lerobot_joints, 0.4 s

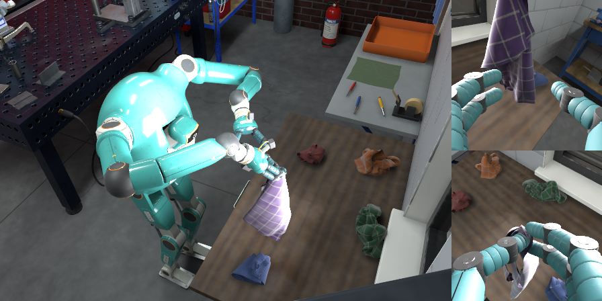R joints 108 71 -84 102 99 -45 105, 570 -119 1159, 54 47 -70, 66 -75 1, 0, tips 0 -5 142, 12 6 145, -12 6 144. L joints 56 54 -43 135 -137 50 -42, 431 -8 1080, 54 -75 -38, -76 -63 16, 55, tips 0 37 146, 12 -35 147, -12 -35 147. Torso joints 486. Base. Camera 806 -933 2078, -33 63 -70, 91 42 -4
{"right_j1.pos": 108.2, "right_j2.pos": 71.4, "right_j3.pos": -84.3, "right_j4.pos": 101.9, "right_j5.pos": 99.1, "right_j6.pos": -45.3, "right_j7.pos": 105.5, "right_grip.pos": 0, "right_thumb_x.pos": 0.0, "right_thumb_y.pos": -5.2, "right_thumb_z.pos": 142.0, "right_index_x.pos": 11.5, "right_index_y.pos": 6.5, "right_index_z.pos": 144.7, "right_middle_x.pos": -11.5, "right_middle_y.pos": 5.8, "right_middle_z.pos": 144.5, "left_j1.pos": 55.6, "left_j2.pos": 53.6, "left_j3.pos": -42.9, "left_j4.pos": 134.8, "left_j5.pos": -137.1, "left_j6.pos": 49.6, "left_j7.pos": -42.1, "left_grip.pos": 44, "left_thumb_x.pos": 0.0, "left_thumb_y.pos": 36.7, "left_thumb_z.pos": 145.6, "left_index_x.pos": 11.5, "left_index_y.pos": -35.4, "left_index_z.pos": 146.7, "left_middle_x.pos": -11.5, "left_middle_y.pos": -35.4, "left_middle_z.pos": 146.5, "t1.pos": 485.8, "forward.pos": 0.0, "left.pos": 0.0, "turn_left.pos": 0.0}

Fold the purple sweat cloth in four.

{"right_j1.pos": 112.9, "right_j2.pos": 68.6, "right_j3.pos": -89.0, "right_j4.pos": 104.6, "right_j5.pos": 84.8, "right_j6.pos": -48.5, "right_j7.pos": 131.0, "right_grip.pos": 0, "right_thumb_x.pos": 0.0, "right_thumb_y.pos": 10.4, "right_thumb_z.pos": 133.0, "right_index_x.pos": 11.5, "right_index_y.pos": -6.5, "right_index_z.pos": 138.5, "right_middle_x.pos": -11.5, "right_middle_y.pos": -7.9, "right_middle_z.pos": 137.5, "left_j1.pos": 56.4, "left_j2.pos": 53.9, "left_j3.pos": -43.6, "left_j4.pos": 133.7, "left_j5.pos": -137.5, "left_j6.pos": 49.0, "left_j7.pos": -41.4, "left_grip.pos": 44, "left_thumb_x.pos": 0.0, "left_thumb_y.pos": 36.9, "left_thumb_z.pos": 145.6, "left_index_x.pos": 11.5, "left_index_y.pos": -35.4, "left_index_z.pos": 146.7, "left_middle_x.pos": -11.5, "left_middle_y.pos": -35.8, "left_middle_z.pos": 146.6, "t1.pos": 486.2, "forward.pos": 0.0, "left.pos": 0.0, "turn_left.pos": 0.0}
